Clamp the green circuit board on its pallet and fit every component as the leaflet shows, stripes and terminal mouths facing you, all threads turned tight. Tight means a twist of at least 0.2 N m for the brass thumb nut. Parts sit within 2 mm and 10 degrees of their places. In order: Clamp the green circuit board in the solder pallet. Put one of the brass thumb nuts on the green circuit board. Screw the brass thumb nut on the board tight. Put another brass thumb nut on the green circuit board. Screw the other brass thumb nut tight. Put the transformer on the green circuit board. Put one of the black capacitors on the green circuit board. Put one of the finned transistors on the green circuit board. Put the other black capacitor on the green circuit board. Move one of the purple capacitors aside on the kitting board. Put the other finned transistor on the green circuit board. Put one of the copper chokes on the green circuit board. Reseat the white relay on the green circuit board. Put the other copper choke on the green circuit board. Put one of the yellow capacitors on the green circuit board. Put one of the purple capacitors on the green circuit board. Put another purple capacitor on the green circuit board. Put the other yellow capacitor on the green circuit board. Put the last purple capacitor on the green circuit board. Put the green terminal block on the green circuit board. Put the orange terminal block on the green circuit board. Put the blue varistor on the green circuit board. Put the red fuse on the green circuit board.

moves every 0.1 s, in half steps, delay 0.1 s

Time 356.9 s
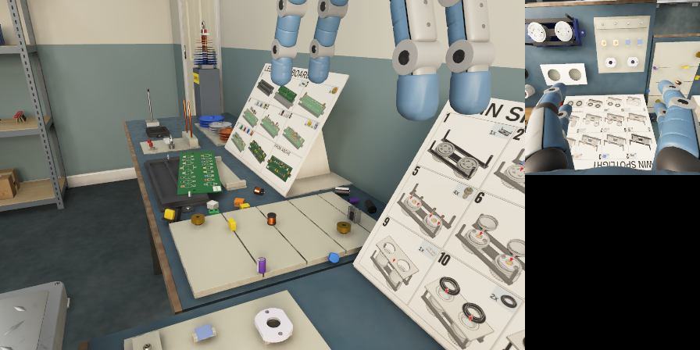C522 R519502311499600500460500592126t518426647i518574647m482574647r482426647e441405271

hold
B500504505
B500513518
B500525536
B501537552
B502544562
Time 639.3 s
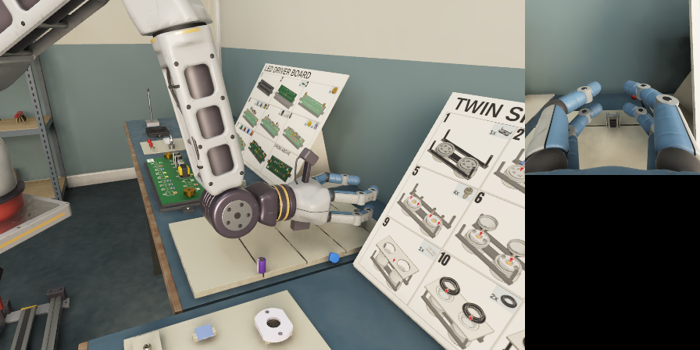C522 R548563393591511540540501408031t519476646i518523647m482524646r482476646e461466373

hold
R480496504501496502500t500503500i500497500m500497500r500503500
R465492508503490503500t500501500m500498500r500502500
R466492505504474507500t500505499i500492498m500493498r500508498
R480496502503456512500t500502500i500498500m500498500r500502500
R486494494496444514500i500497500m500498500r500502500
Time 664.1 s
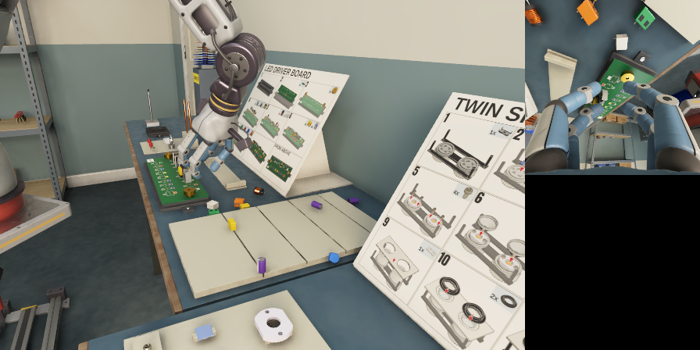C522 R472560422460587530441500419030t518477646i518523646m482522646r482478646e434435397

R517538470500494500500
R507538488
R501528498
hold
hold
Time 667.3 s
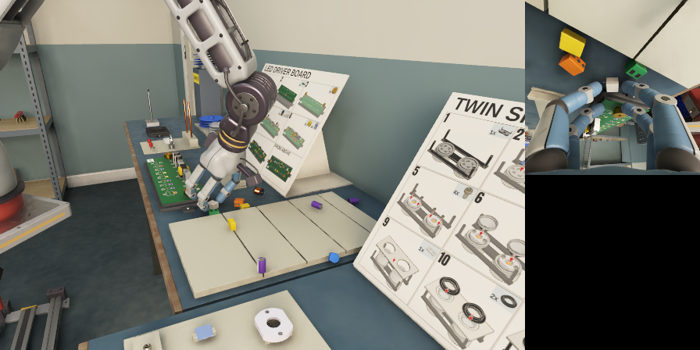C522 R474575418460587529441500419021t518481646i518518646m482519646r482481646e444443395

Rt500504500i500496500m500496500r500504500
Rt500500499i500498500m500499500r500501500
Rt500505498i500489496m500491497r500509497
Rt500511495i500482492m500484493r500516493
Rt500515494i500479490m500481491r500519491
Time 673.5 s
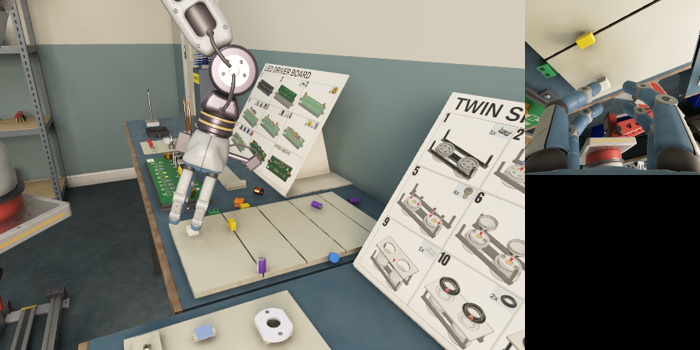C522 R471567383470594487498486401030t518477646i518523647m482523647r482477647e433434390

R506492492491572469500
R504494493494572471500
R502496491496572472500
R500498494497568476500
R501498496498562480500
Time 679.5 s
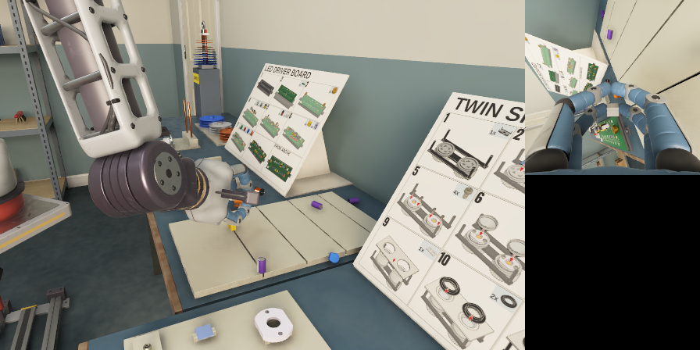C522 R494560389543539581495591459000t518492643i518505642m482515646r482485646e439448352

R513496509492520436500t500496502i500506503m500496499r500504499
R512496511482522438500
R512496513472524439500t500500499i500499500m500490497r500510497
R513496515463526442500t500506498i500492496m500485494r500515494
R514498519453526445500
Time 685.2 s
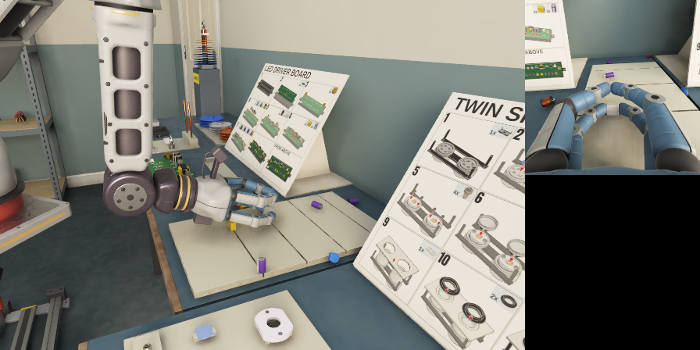C522 R506569398587531537538503408000t518491644i518506643m482515646r482485646e454455373

Rt500498501i500503501m500493498r500507498
Rt500504498i500495498m500487495r500513495
Rt500507497i500491496m500485494r500516494
Rt500505498r500515494
Ri500496498
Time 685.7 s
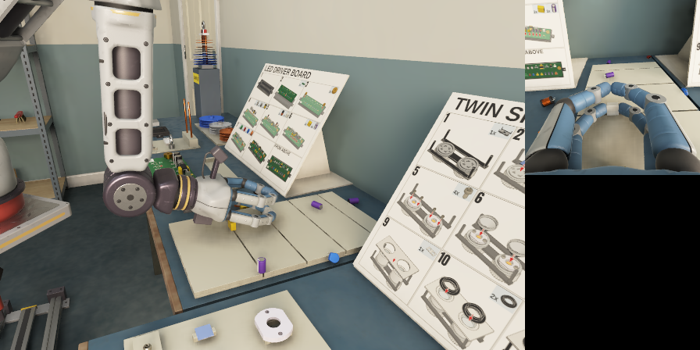C522 R506569398587531537538503408000t518492644i518505642m482515646r482485646e454455373

Rt500501500i500498499m500487495r500513495
Rt500496501i500505501m500494497r500506497
Rt500490503i500513504m500503500r500498500
Rt500488502i500516504m500506500r500494500
Rt500491502m500507501r500494501
hold
Rm500502500
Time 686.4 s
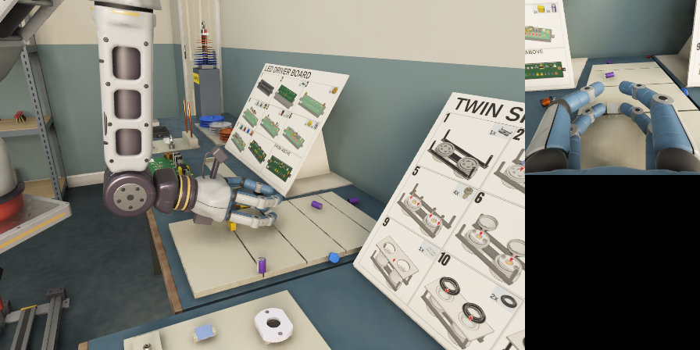C522 R506569398587531537538503408025t518479647i518520646m482521647r482479646e454455373

hold
hold
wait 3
R500494500
R500486500
R500474500
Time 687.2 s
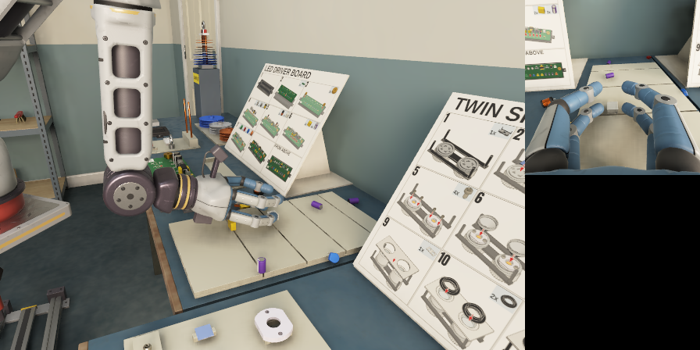C522 R506568398588531537538503408026t518479647i518521646m482522646r482478647e453454373

R500470500
R500480500
R500494500
hold
hold
R499500498509492504500t500502500i500499500m500499500r500502500
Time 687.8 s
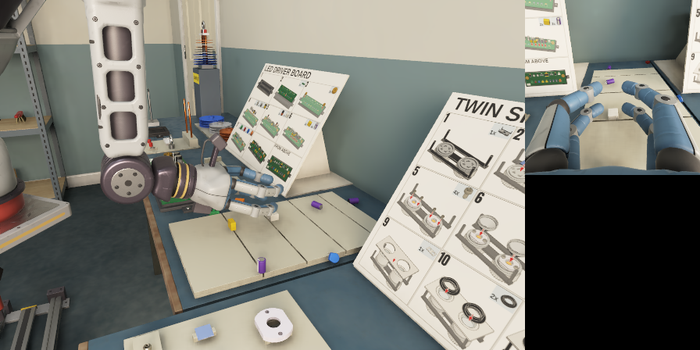C522 R506564398587531537538503408026t518479647i518521646m482522646r482478647e449450374

R499500496519482507500t500506498i500493498m500494498r500507498
R498498492522470512500t500501500i500499500m500499500r500502500
R496498493523460516500t500499500
R497498490516452518500m500501501
R499500490505446519500
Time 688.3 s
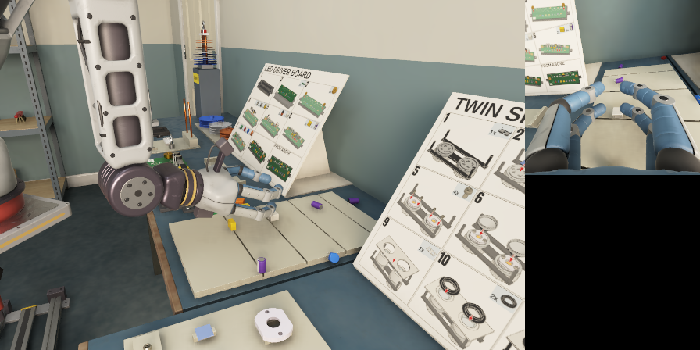C522 R505563397572531562558522421023t518480646i518519646m482520646r482481647e446450362

R501498487491442521500r500499500
R502496487479438521500
R504494486464440519500
R507494490453442518500
R507490494446446515500
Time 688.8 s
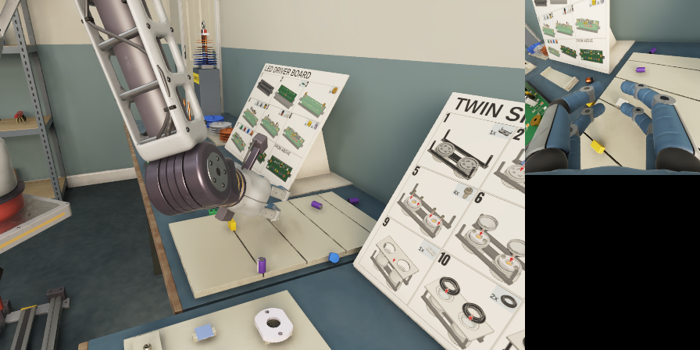C522 R504563395526553581586525456024t518480647i518520646m482520646r482480647e443447362

R507490496441450513500
R506490498438454509500
R506490500435458506500
R505490505432462503500
R506490507431462499500
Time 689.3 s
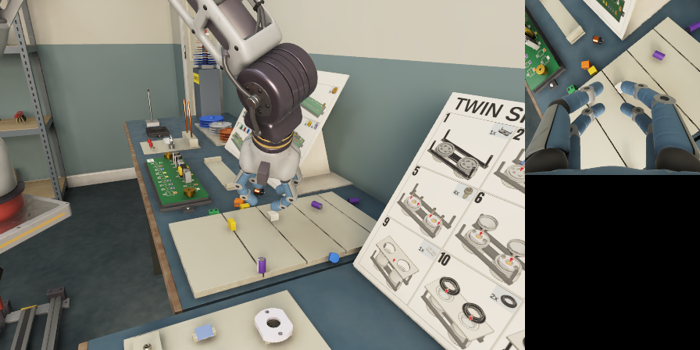C522 R505561393492590543597516484024t518480647i518520646m482520646r482480647e441441379

R505492509432462494500
R503492510433462490500
R499496513434460486500
R498498513437458483500
R496500514447460482500
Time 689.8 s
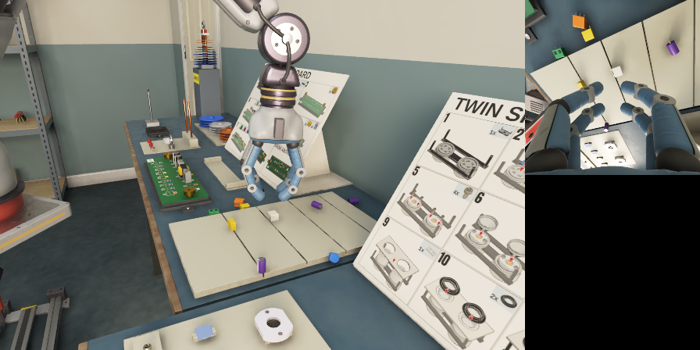C522 R507559393497598482599505513024t518480647i518520646m482520646r482480647e436436398

R494502510458464483500
R495508505467468485500
R497516505476474488500
R497526503
R498530501496496499500
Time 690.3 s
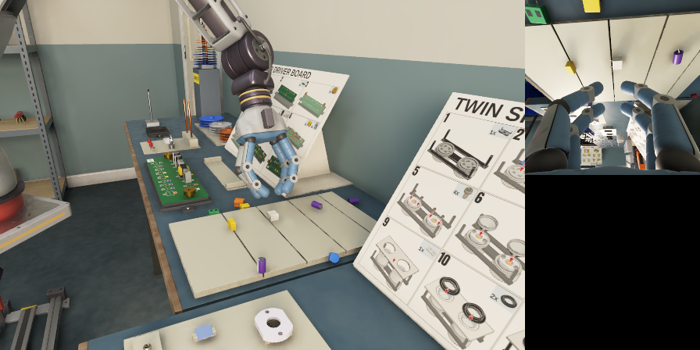C522 R507561395520587455592500540024t518480647i518520646m482520646r482480647e434436407

R499522498
hold
hold
hold
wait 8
R502498506507512496500t500497500i500504500m500504500r500497500
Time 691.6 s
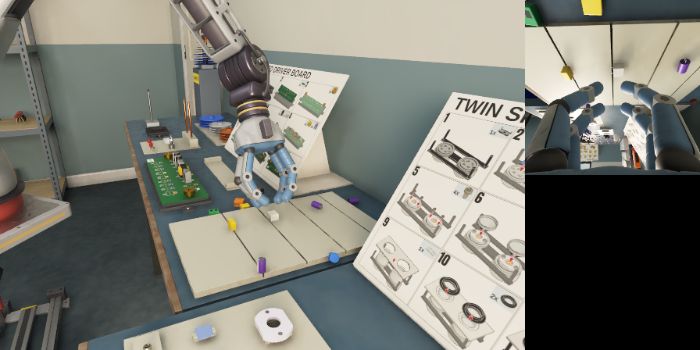C522 R507565394520587454592500540024t518480647i518520646m482520646r482480647e436437407

R505498511514528492500
R508496512521544488500t500497500r500497500
R510496514525554485500
R512494513529562484500
R512494511531568485500
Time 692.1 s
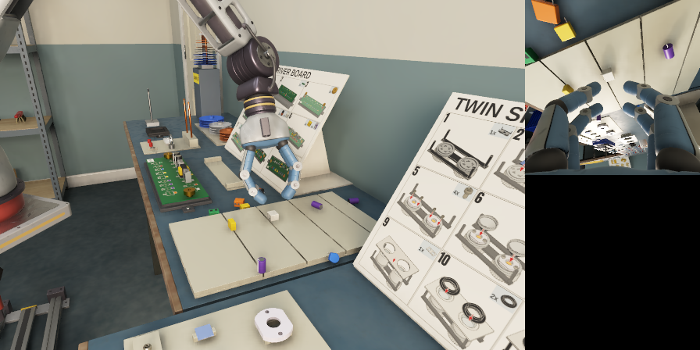C522 R509564398513593464599485499031t518476647i518524646m482524646r482477647e437437405

R510494507532570487500
R512494505532570489500
R511498503531570491500
R509498502529568494500
R507500502528564496500
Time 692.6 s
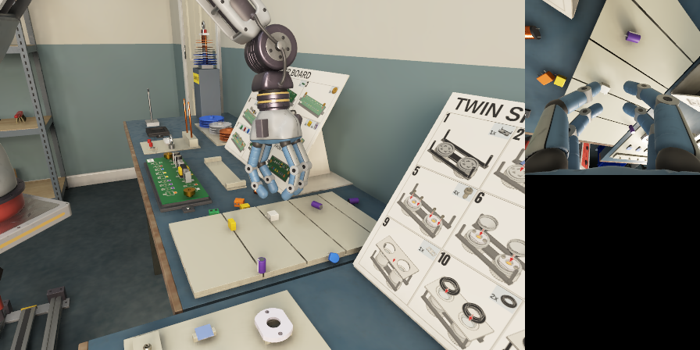C522 R511563400506598483579485441031t518476647i518524646m482524646r482477647e438438400

R506500500526558497500
R506504500520550498500
R504508501517540501500
R502516501511526501500
R501522502504512501500
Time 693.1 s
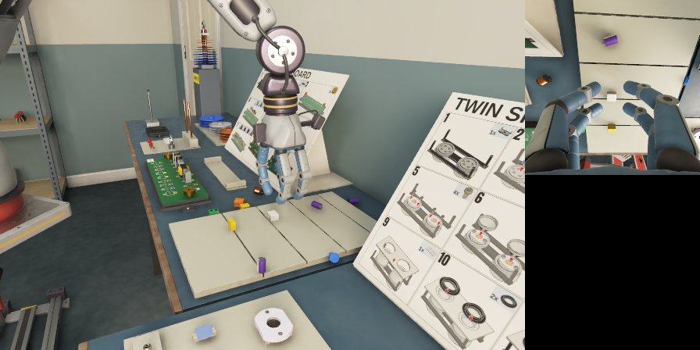C522 R513565401503600501542499409031t518476647i518524646m482524646r482477647e440439395

R499518502
hold
hold
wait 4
R502510499
R502522499
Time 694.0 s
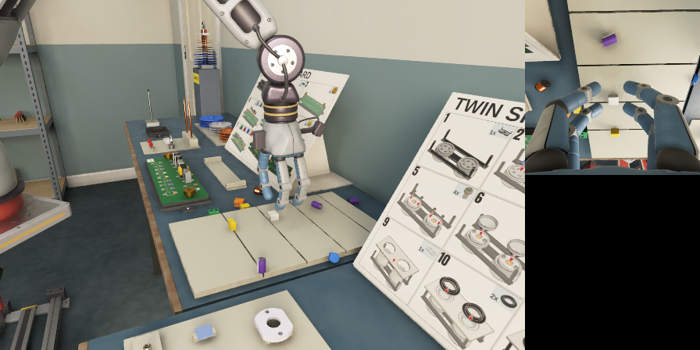C522 R512567401503600501541500409031t518476647i518524646m482524646r482477647e441440395

R500528500
R500524500
R500520500
R500514500
R500508500
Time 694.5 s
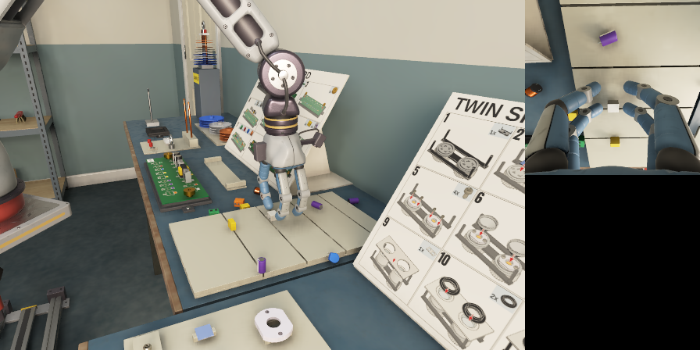C522 R513573401503600501541500409031t518476647i518524646m482524646r482477647e444443395

R500506500
hold
hold
hold
Rt500503500i500497500m500497500r500504500
Rt500507500i500493500m500493500r500507500
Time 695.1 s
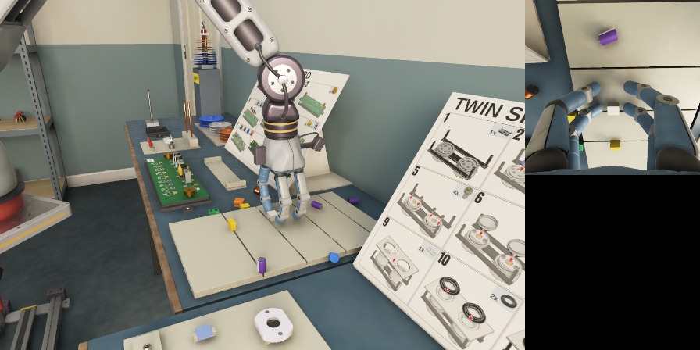C522 R513574401503600501541500409030t518477647i518523646m482523646r482477647e445443395

Rt500510500i500490500m500490500r500510500
Rt500505500i500495500m500495500r500506500
Rt500505500i500495500m500495500r500505500
Rt500501499i500498499m500497499r500504498
Rt500505498i500493497m500491497r500509496
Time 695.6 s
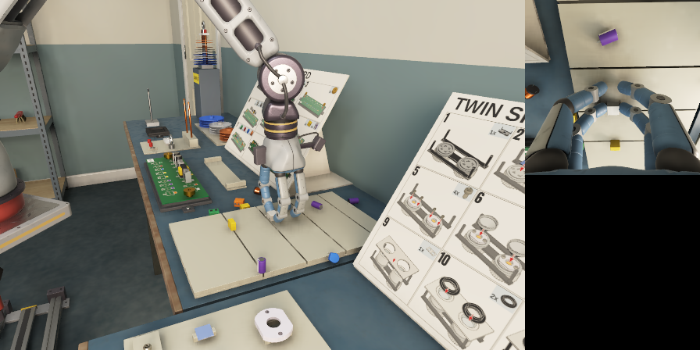C522 R513574401503600501541500409011t518487646i518514646m482516647r482484647e445443395

Rt500507497i500489495m500486494r500514494
Rt500508497i500488496m500484494r500515494
Rt500505498i500492497m500485494r500515494
Ri500496498
Rt500496501i500505502m500495498r500506498
Ri500506502m500496498r500505498
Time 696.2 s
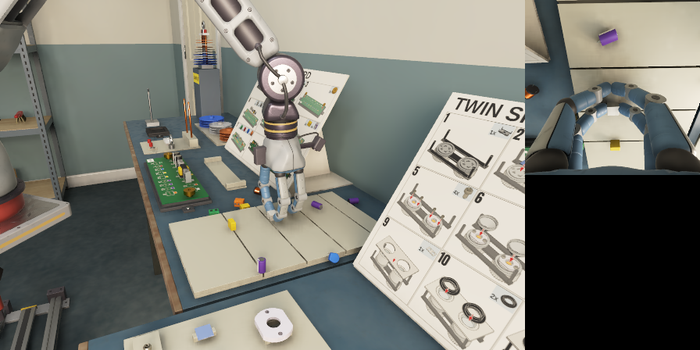C522 R513574401503600501541500409000t518492644i518506643m482516646r482485646e445443395

Rt500496501
Rt500502499i500498499m500490496r500510496
Rt500506497i500491496m500484494r500515494
hold
Rt500503499i500495498
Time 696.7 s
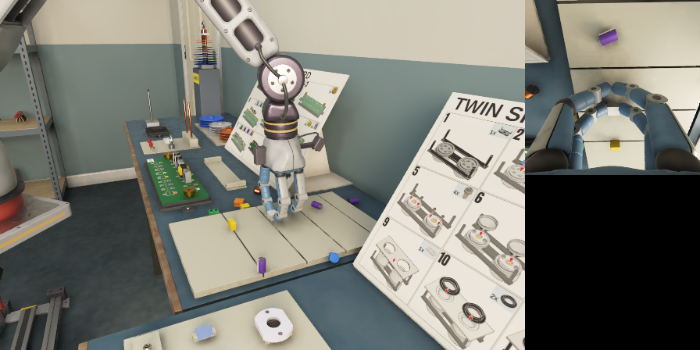C522 R513574401503600501541500409000t518492643i518505642m482515646r482485646e445443395

Rt500499501i500501501m500490497r500510497
Rt500496502i500506503m500496499r500505499
hold
R502488499504500499500t500501500i500499499m500489496r500511496
R508466498506500498500t500506498i500492496m500485494r500516494
R519458493518500499500
R534468488537498498500m500485494r500515494
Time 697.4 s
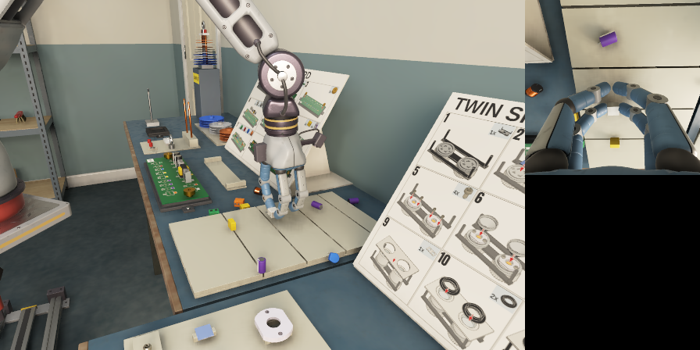C522 R514570401504600505541503409000t518492644i518506643m482516646r482486646e443442393

R545482483553498495500t500499500i500500501m500489496r500511496
R545492481559498489500t500495502i500506503m500495499r500504499
R542496480563498480500i500506502r500504498
R538498481565500471500t500501499i500500499m500490496r500510496
R534500482560506462500t500507497i500492496m500484493r500515493
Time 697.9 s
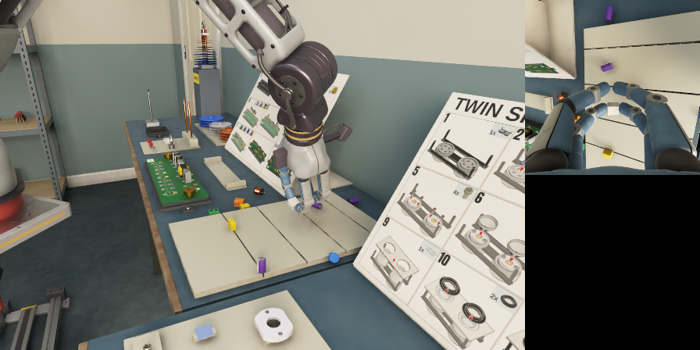C522 R525566398512585551545541421006t518488645i518510645m482516647r482485647e449449375

R531502483554512456500t500506497m500484494r500515494
R527500484546518450500m500485494
R527502486536524444500t500499500i500500501m500489496r500511496
R526502488523530442500t500495502i500506503m500496499r500504499
R527502492511536443500t500496502i500506502
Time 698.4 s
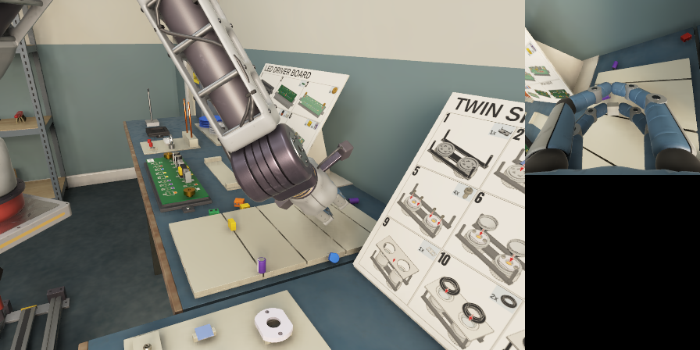C522 R534564395550544574556549433000t518492644i518506643m482516646r482485646e453458363

R528502496497538445500t500501500i500500499m500490496r500510496
R529506500484538451500t500506498i500492496m500484494r500516494
R529506500477534457500r500515494
R529508500476530465500m500485494
R529510500478524475500t500499500i500500501m500489496r500511496
